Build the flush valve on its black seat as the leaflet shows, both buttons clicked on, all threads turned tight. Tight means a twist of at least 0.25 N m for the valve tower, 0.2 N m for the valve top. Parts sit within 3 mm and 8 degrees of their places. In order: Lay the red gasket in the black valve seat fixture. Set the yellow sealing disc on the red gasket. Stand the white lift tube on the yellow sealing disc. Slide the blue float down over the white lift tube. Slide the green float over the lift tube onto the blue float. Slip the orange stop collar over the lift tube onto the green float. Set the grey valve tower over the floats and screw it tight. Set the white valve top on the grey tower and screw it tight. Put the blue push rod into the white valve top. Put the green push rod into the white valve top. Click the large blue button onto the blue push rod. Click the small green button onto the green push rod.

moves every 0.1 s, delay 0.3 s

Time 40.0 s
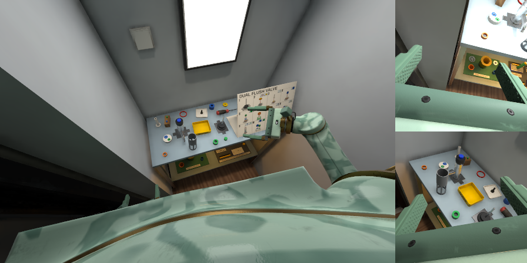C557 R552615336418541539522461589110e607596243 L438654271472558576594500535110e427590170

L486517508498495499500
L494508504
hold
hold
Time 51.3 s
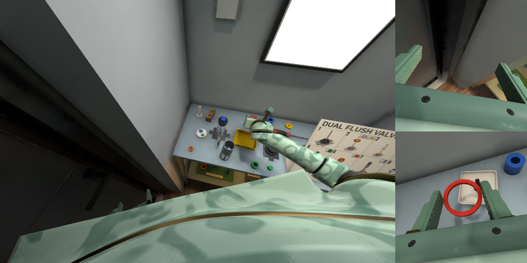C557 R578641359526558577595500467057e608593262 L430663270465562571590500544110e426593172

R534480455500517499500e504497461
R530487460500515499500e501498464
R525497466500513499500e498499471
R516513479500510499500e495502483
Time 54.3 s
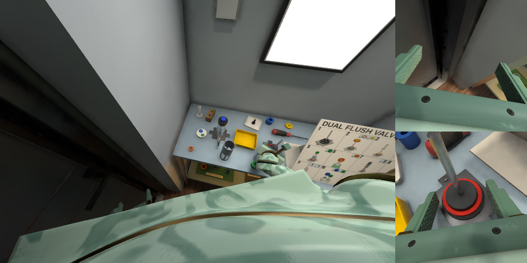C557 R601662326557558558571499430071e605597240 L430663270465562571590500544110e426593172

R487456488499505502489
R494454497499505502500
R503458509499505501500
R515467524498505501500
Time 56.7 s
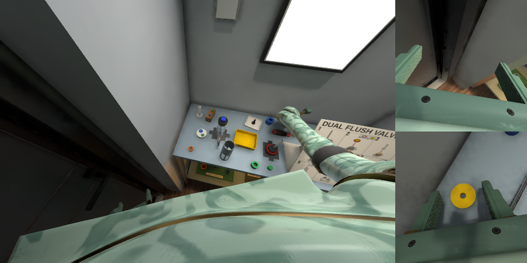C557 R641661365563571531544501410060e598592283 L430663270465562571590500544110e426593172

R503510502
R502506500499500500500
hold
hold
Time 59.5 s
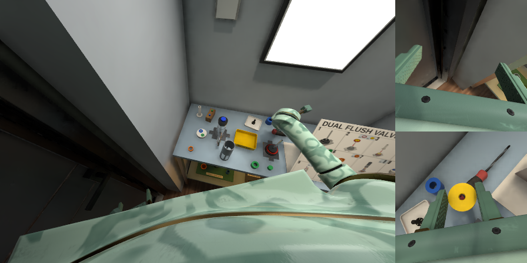C557 R610636345555571544562500421041e606596253 L430663270465562571590500544110e426593172

R471489462500494500500
R478497472500495500500
R486504483
R494506492
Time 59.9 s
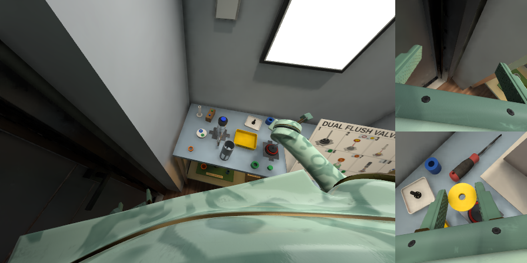C557 R598630330551571549569500427041e606596240 L430663270465562571590500544110e427593172

R498503498500499500500
hold
hold
R513501504499500501500
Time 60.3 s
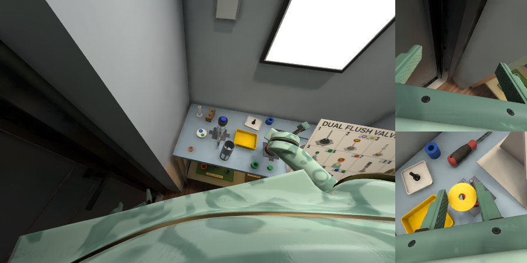C557 R593631323550571550571500430041e606596236 L430663270465562571590500544110e426593172

R524503508
R524507508498500501500
R515511505
R506512502
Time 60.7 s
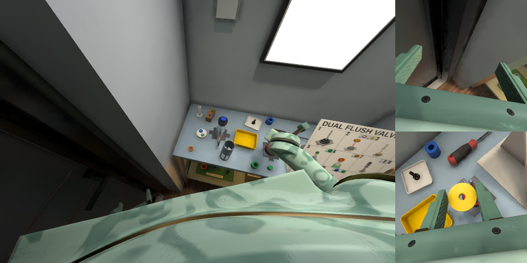C557 R596631325549571550572500430041e610593237 L430663270465562571590500544110e427593172

R501511500
hold
R500502500
R500500500
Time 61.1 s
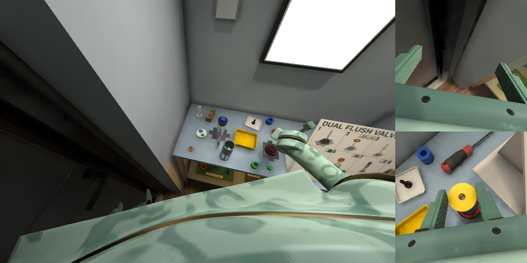C557 R602636326548572549572500430041e612591238 L430663270465562571590500544110e426593172

hold
R500502500
R500511500
R500521500
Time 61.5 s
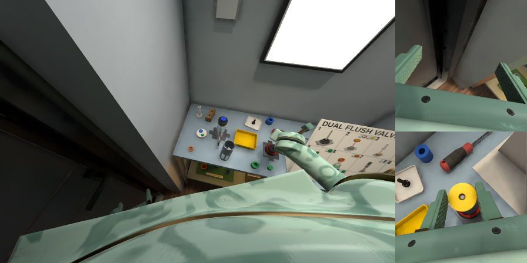C557 R601637326548572549572500430041e612591238 L430663270465562571590500544110e426593172

R499529500
R499532500
R500531500
R500528500
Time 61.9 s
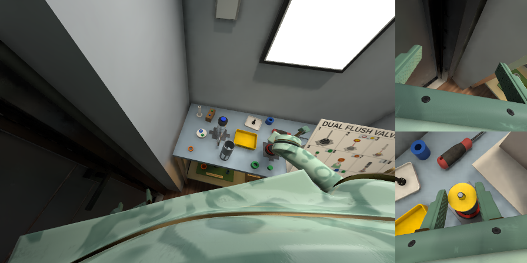C557 R601645326549572549572499430041e611592238 L430663270465562571590500544110e426593172

R500522500
R499515500500500501514
R499507499
hold
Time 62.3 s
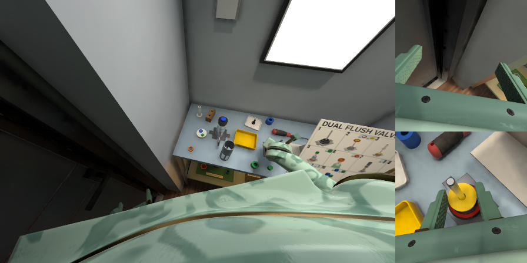C557 R601656326549572549572499430041e609594239 L430663270465562571590500544110e426593172

R500500500
hold
hold
hold
R493489494500499499500
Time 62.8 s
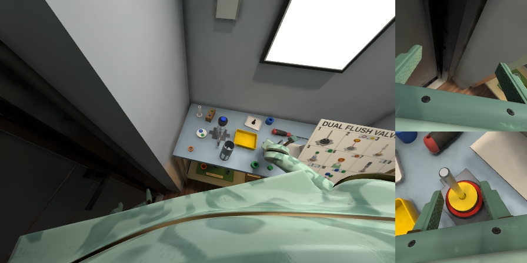C557 R601659326548573549572500430055e608594240 L430663270465562571590500544110e426593172

R484478491500498499500
R474469497501495499500
R467463507502492498485
R463461517503491497500
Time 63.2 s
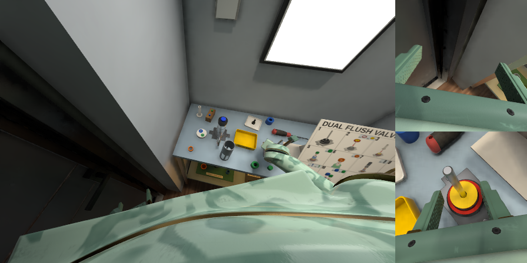C557 R599656325548572550572500431055e608594239 L430663270465562571590500544110e426593172

R461461523503491498500
R459465526503490498500
R457469528503490498500
R456475530503491498500
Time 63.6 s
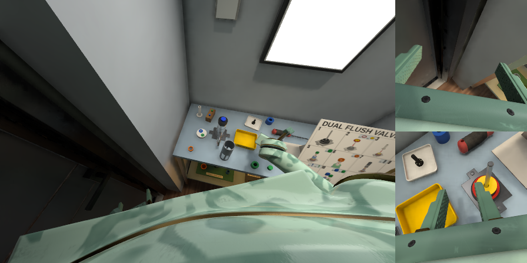C557 R586641329544570557579500439040e606596239 L430663270465562571590500544110e426593172

R454480532503491498500
R452485532504490499500
R451487532504490499500
R451491532503490499500
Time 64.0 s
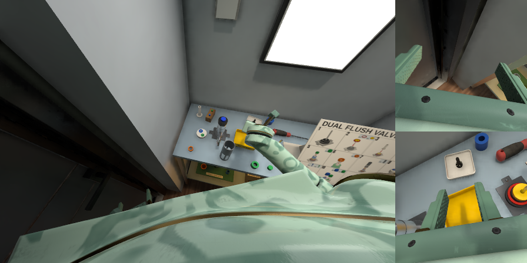C557 R566628343537566566588499452040e593605254 L430663270465562571590500544110e426593172

R450494533503490499500
R450497533504490499500
R450499533504490500500
R450500533504490500500
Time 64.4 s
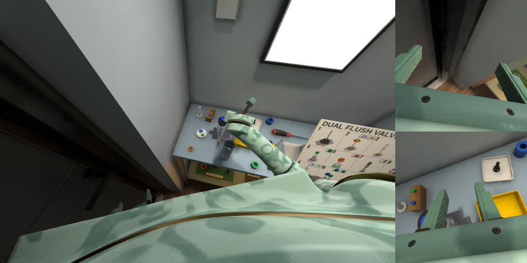C557 R545624357529561573593499464040e581607269 L430663270465562571590500544110e426593172

R450502532503489500500
R450504532503489500500
R451507531503490500500
R456512528503491500500
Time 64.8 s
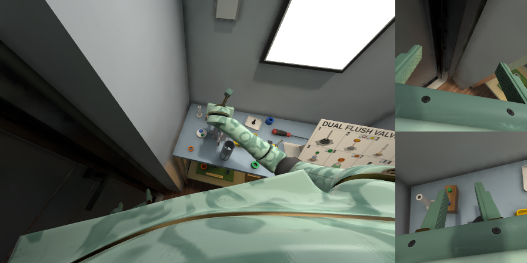C557 R525624371519557580597499478040e570604283 L430663270465562571590500544110e427593172

R464518523503491501500
R478526515503492501500
R490533509502493501500
R498535509502494501500
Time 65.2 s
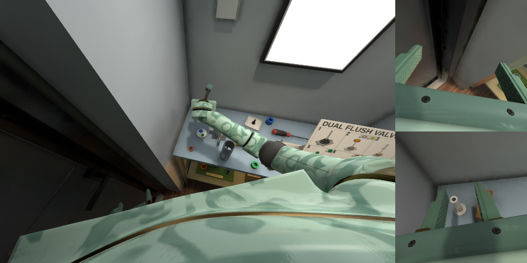C557 R507628383509553584600499490040e560599293 L430663270465562571590500544110e427593172

R500532511502494501500
R501521508
hold
hold
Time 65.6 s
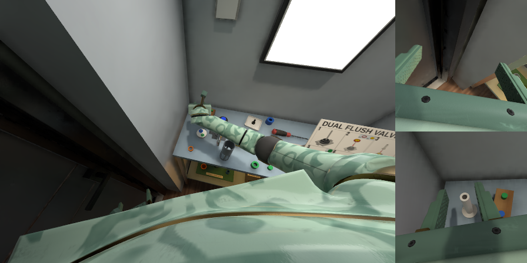C557 R503641388501550587600500499040e558597296 L430663270465562571590500544110e426593172

hold
hold
hold
R500508502
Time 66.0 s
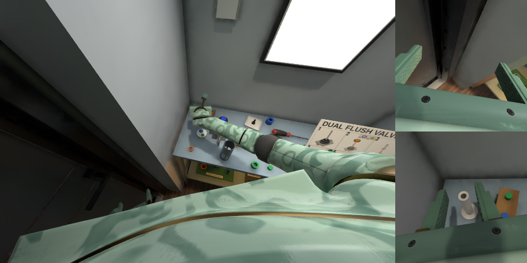C557 R504643388499550587600500501040e558597296 L430663270465562571590500544110e426593172

R500517504499499500500
R499523505
R500523505
R500520504
R500515503
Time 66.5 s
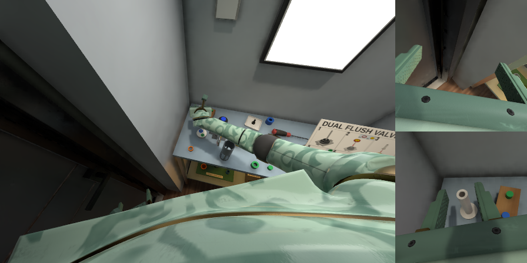C557 R504648389499551586600500501040e555596297 L430663270465562571590500544110e426593172

R500508502
hold
hold
R500500500500500500473
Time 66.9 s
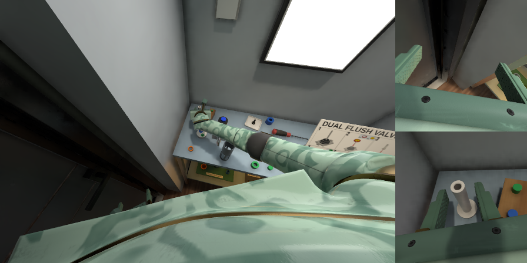C557 R504655391499551586600500501040e549595298 L430663270465562571590500544110e427593172

hold
hold
R500499499
hold
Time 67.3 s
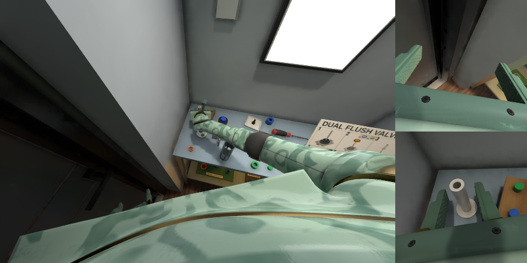C557 R503656391499551586600500502020e549595298 L430663270465562571590500544110e426593172

R501500500500500500494
R500500500
hold
hold
